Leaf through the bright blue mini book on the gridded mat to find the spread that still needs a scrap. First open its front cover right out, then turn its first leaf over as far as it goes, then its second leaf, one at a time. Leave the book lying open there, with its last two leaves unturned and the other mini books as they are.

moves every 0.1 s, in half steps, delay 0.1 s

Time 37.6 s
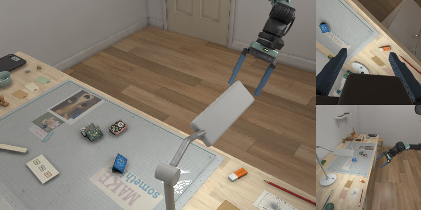C537 R556648453453580462588542480080e606601550

hold
Re484508504
Re460518509
Re445522509
Re444520507
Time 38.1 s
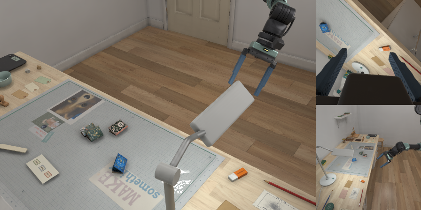C537 R556648453453579462588542480080e602603551

Re447518504
Re449514502
Re452512501
Re454510500
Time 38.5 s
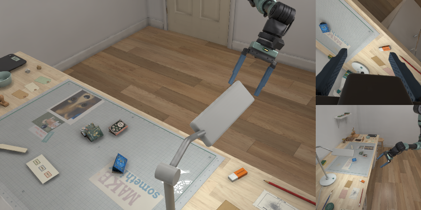C537 R556648453453579462588542480080e590607552

Re459510499
Re461508497
Re462506495
Re464506494
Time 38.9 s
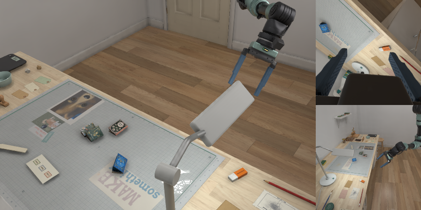C537 R556648453453580462588542480080e580609552

Re466504495
Re466502495
Re469502493
Re471502494
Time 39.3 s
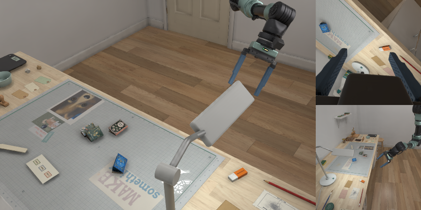C537 R556648453453580462588542480080e573610551

Re469502493
Re469500491
Re471500492
Re471500492
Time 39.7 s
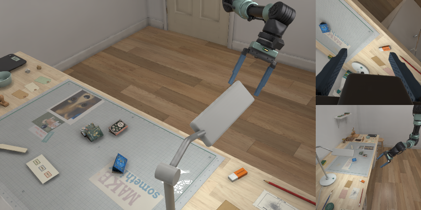C537 R556648453453580462588542480080e566610549

Re469500491
Re470498489
R496498499500504500500e477498487
R480490496498522499500e501504473
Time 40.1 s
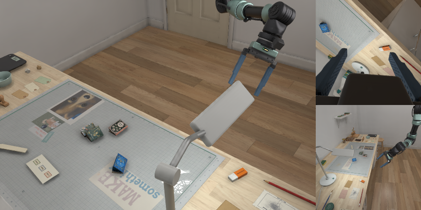C537 R556648453453580462588542479080e559610547

R461480491496542499500
R440468485490564497500
R424458481483578495500
R421454480475578493500
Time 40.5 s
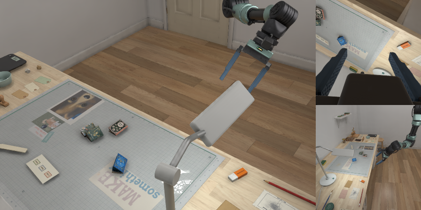C537 R545643450443579477575538446080e564612538

R421456480469574493500
R421456478462568495500
R424454476455564496500
R424456476448560494500
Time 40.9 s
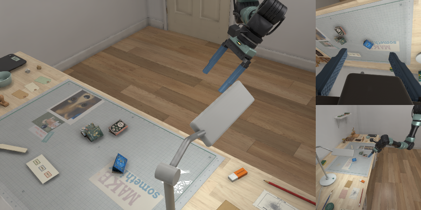C537 R528633445439578490534515407080e571612523

R422456474444554492500
R422454474441550489500e505492468
R424454474438548484500
R427456473433544479500
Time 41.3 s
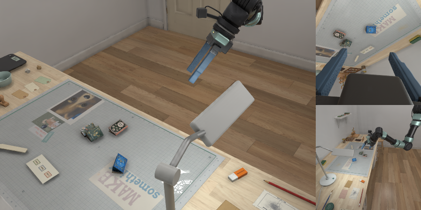C537 R511623440440578482493472404080e572610514

R424456474433542473500
R427456473435540465500
R428456475439536460500
R433458479447530458500e505452402
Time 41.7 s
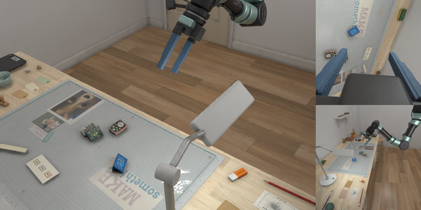C537 R495613434450577461454438436080e571607504

R443464482454526456500e515424375
R449470481460526449500e489404376
R441466481463530440500e439392393
R435458481466532430500e400386420
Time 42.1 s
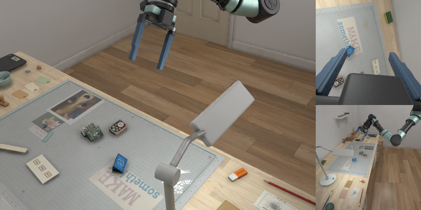C537 R481605430469577444421446471080e570591480

R432456485473532426500e380380445
R432458489482532424500e377364465
R436458490492532427500e378356490
R441458489498528433500e383368523
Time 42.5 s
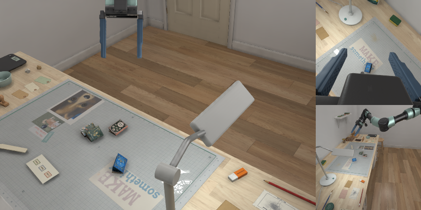C537 R465595426501575434400504503080e539556467

R450464492503522447500e398402544
R462472493505518460500
R480484496504512478500
R494496498502504494500
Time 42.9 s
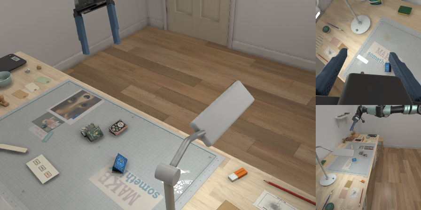C537 R456589425516574435407534516080e522542475

hold
hold
hold
hold
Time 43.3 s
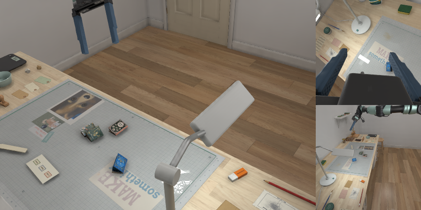C537 R456589425516574435408534517080e521542476

hold
R502506501
R500514500e500514500
R500522500e500524500
R500526500e500530500
